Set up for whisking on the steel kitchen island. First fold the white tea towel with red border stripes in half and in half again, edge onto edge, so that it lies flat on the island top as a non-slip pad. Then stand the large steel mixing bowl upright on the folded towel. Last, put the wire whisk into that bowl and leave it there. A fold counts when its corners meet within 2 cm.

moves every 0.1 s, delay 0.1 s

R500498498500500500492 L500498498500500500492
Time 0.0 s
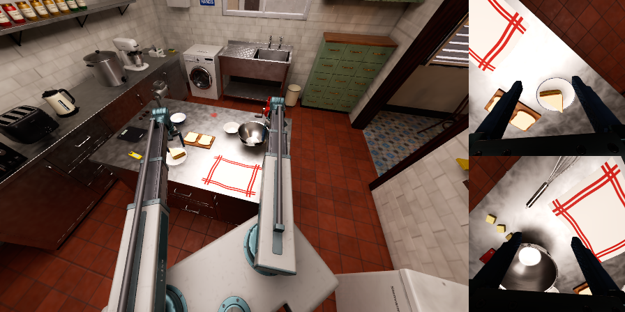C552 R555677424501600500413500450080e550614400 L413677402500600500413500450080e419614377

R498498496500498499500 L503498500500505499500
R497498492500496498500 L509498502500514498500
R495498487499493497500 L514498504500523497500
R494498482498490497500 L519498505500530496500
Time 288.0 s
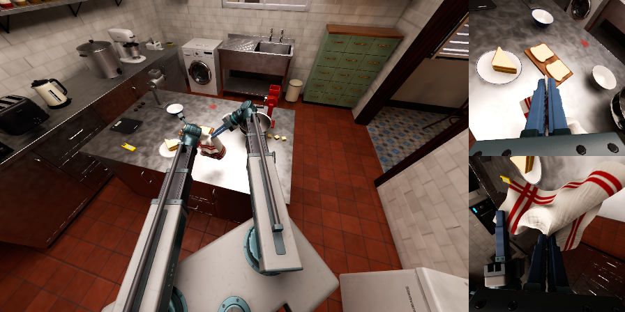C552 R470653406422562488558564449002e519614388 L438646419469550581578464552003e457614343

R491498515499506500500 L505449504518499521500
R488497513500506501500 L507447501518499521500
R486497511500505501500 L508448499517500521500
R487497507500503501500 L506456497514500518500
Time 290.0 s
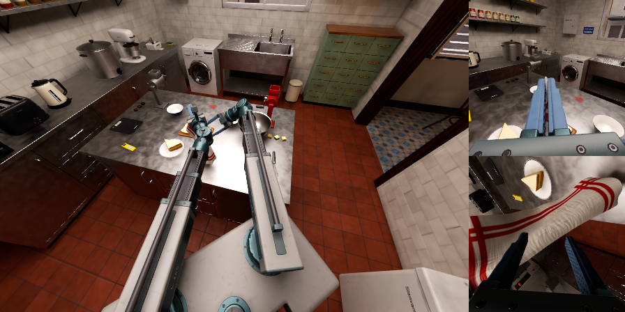C552 R466653415421562499548560436060e517614390 L443614420457500590590489543003e467614339

R528503506486521497500 L504472501505498516500
R529504504486522497500 L505469501506497519500
R528505501486523497500 L505467501507497520500
R526505498487523498500 L505465501507496520500
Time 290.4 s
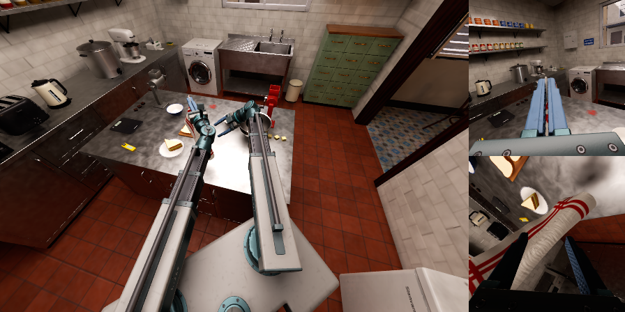C552 R478655417425565511524542413060e525614385 L445602422456481588588509546003e469614341

R526505494487523498500 L504465501507496521500
R526506490488524498500 L504464500508495522500
R526507486488524498500 L505463499509494523500
R521506482489521498500 L507462498509493523500
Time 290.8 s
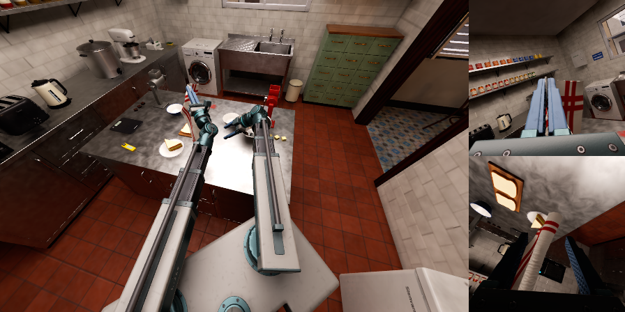C552 R489658414433570523492525403060e530614374 L447588423460458581578531555003e469614347

R516505480491518498500 L508461497510492523500
R511505478492515499500 L508461494512491523500
R508504478493512499500 L508464492512491522500
R505503482495509499500 L507472493510493518500
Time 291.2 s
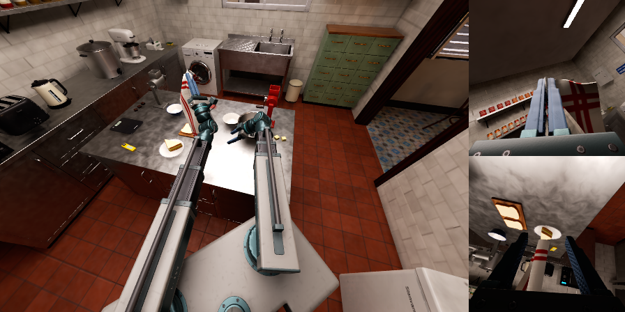C552 R495661405440575529470513406060e531614362 L451573421468434568557544569003e468614353

R502501486497505499500 L506479494508495513500
R500500492498502499500 L503488496504497507500
L500495497
R500498499500500500500
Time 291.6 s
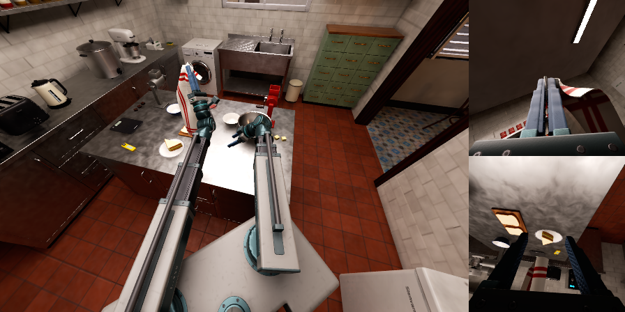C552 R495662402442576530465510407060e530614358 L453568420474426562547546575003e466614356

hold
hold
hold
hold
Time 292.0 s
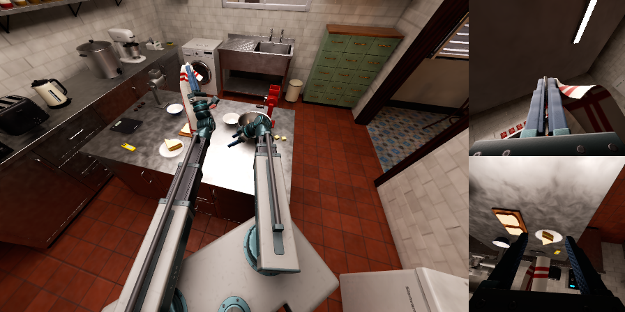C552 R496662402442576530465510407060e530614358 L452568420474426562548546575003e466614356

hold
hold
hold
hold
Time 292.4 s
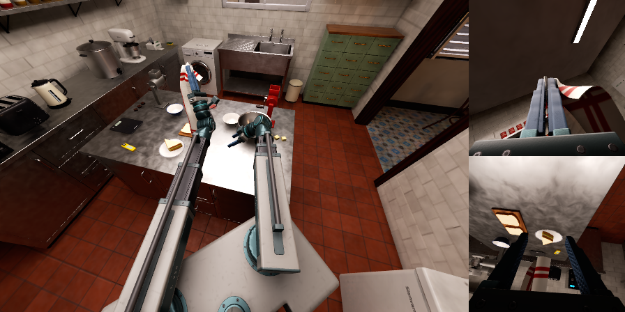C552 R496662402442576530465510407060e530614358 L452568420474426562548546575003e466614356

hold
hold
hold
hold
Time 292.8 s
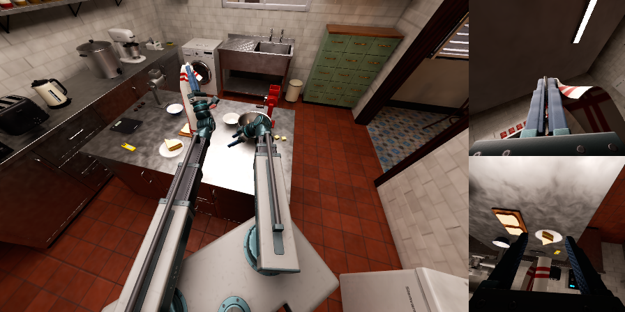C552 R496662402442576530465510407060e530614358 L452568420474426562548546575003e466614356

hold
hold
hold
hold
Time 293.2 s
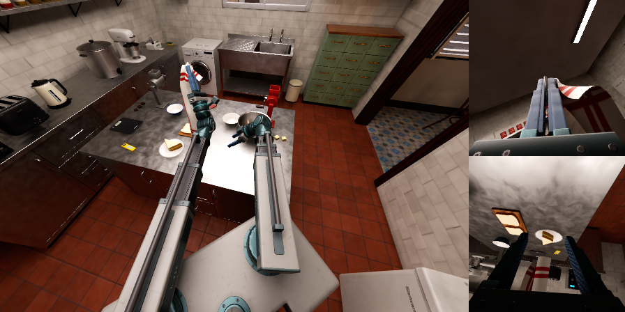C552 R496662402442576530465510407060e530614358 L452568420474426562548546575003e466614356

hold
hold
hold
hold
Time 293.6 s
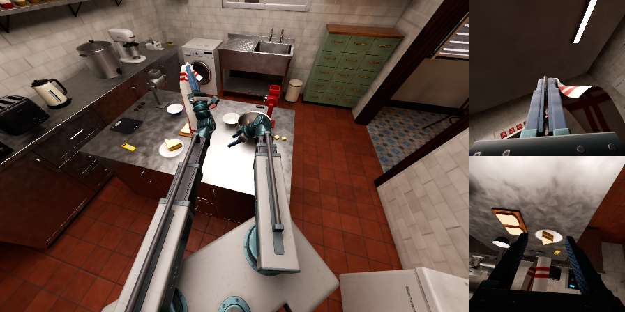C552 R496662402442576530465510407060e530614358 L452568420474426562548546575003e466614356

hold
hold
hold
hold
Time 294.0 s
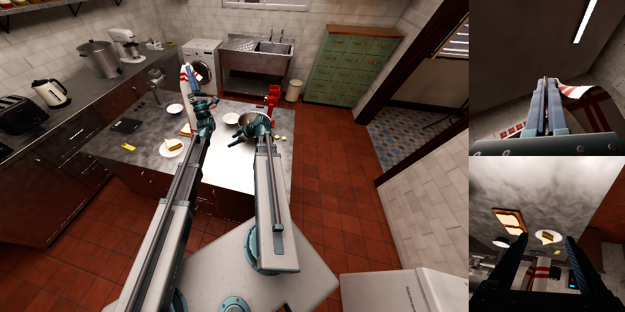C552 R496662402442576530465510407060e530614358 L452568420474426562548546575003e466614356

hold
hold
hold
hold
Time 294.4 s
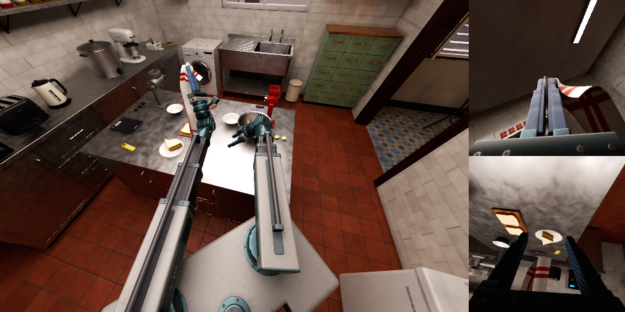C552 R496662402442576530465510407060e530614358 L452568420474426562548546575003e466614356

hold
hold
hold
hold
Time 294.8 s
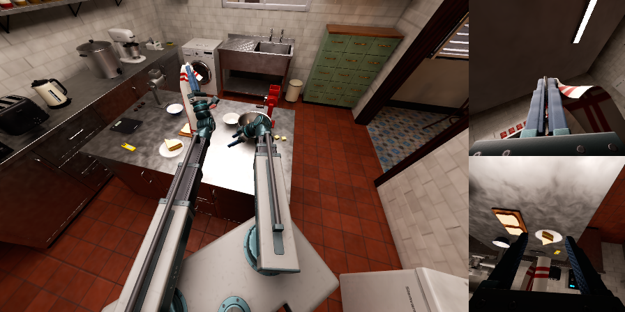C552 R496662402442576530465510407060e530614358 L452568420474426562548546575003e466614356

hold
R494499506499495500503 L500495498503500499500
R488499514498490500500 L500491498505500499500
R482498522497486501500 L500489499508500499500
R478497525496483502500 L499487499510500499500
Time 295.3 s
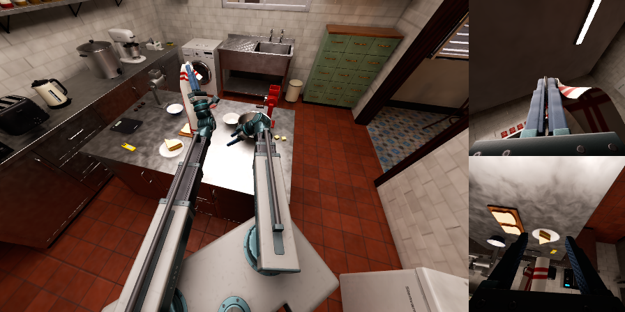C552 R492662406440576523474508404060e529614370 L453566420473423558548542577003e467614359

R475495525496481504503 L499487498511500499500
R474492522496480505500 L499488498511501499500
R473489518497481506500 L500488498511501499500
R472488515498482507500 L500490497510501499500
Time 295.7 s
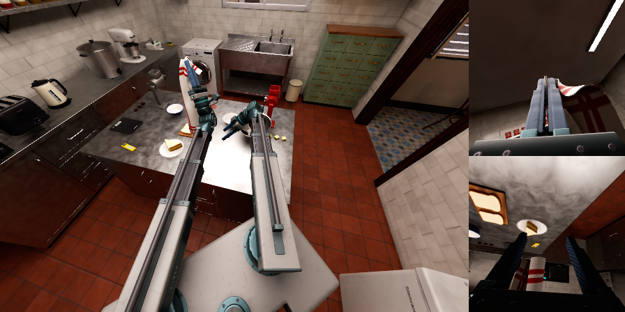C552 R482660417432573500502501400063e523614395 L452562420472416546550529582003e468614367

R477488510498485507500 L500493497
R483489506499489505500 L499496497502500500500
R491493501500495503500 L499497497
hold
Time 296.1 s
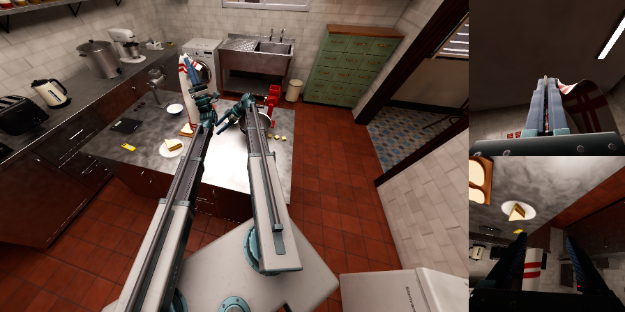C552 R473656422428567484522500402063e519614407 L453560420472413540550523583003e468614369

hold
R500498499500500500500
R499498499
hold
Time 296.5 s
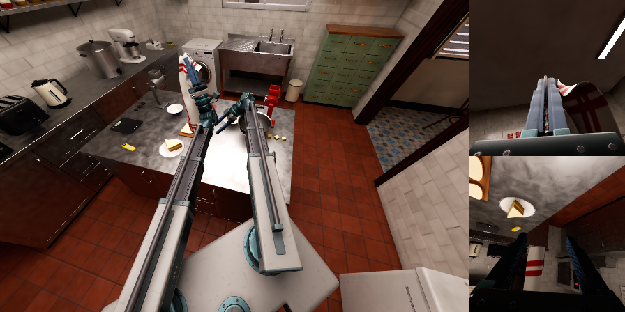C552 R473656422427567484522500402063e519614407 L453560420472413541550523583003e468614369

hold
hold
hold
hold
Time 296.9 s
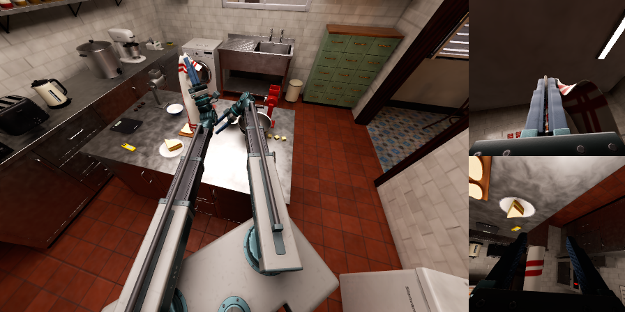C552 R472656422427567484522500402063e519614407 L453560420472413541550523583003e468614369

hold
hold
hold
hold
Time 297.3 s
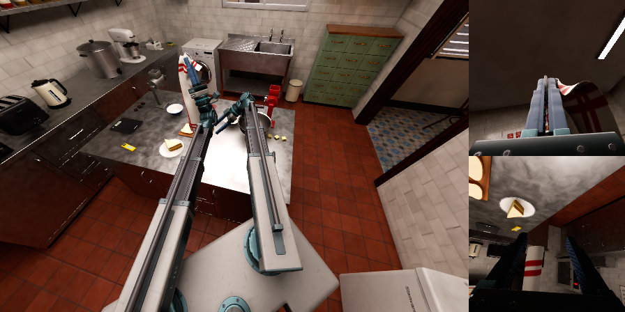C552 R472656422427567484522500402063e519614407 L453560420472413541550523583003e468614369

hold
hold
hold
R492498502500497500500
R484498505500495500500
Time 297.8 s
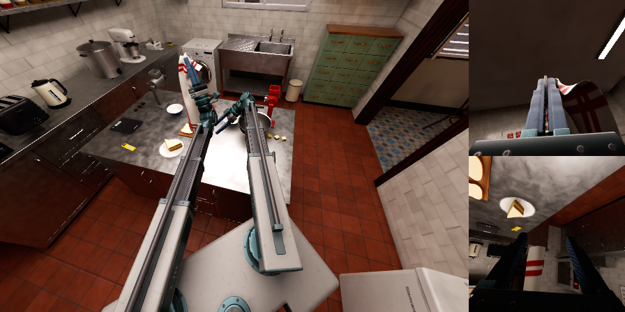C552 R472656422428567483522500403063e518614408 L453560420472413541550523583003e468614369

R478498505500494500500
R475497502500493501500
R474497498500494501500 L499498497
R473497495500494500500
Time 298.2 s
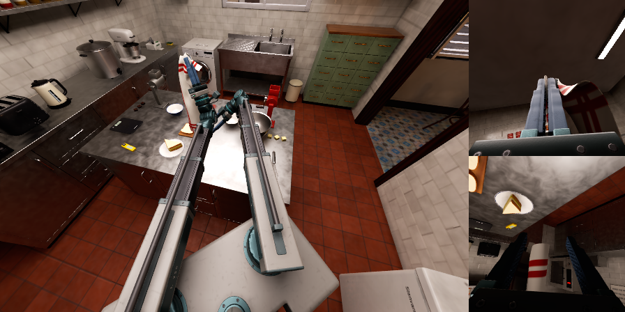C552 R463656424429566476532500405063e508614414 L453560420472413541550523583003e468614369

R474497492500495501500
R475497491500495501500 L500498498
R481497492
R486497494500498500500
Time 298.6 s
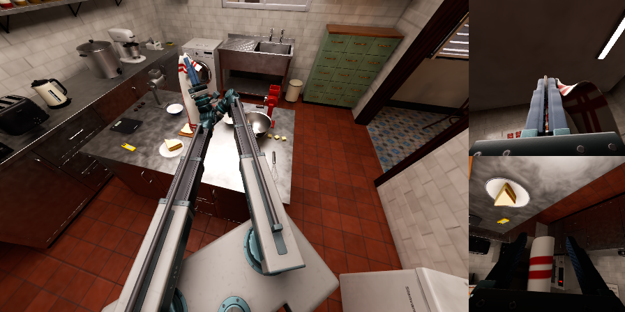C552 R452656421431566471539500408063e499614415 L453560420472413541550523583003e468614369

R493497496
R498498497500499500500
R500498498
hold
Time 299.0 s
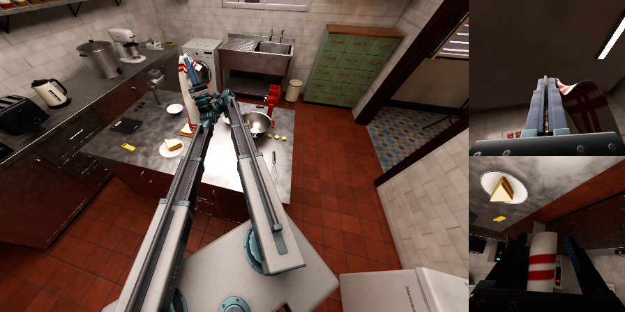C552 R450656420431566470540500408063e497614415 L453560420472413541550523583003e468614369

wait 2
R499498500500500500481
R499498501
R500498501
hold
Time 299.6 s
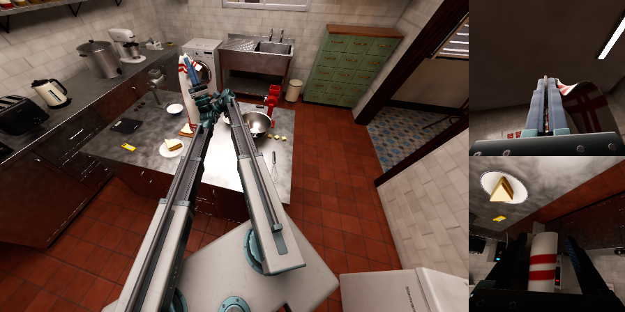C552 R449656421431566470540500408063e497614415 L453560420472413541550523583003e468614369

hold
R499498498500500500460
R499498498500500500460
R499498499500500500470
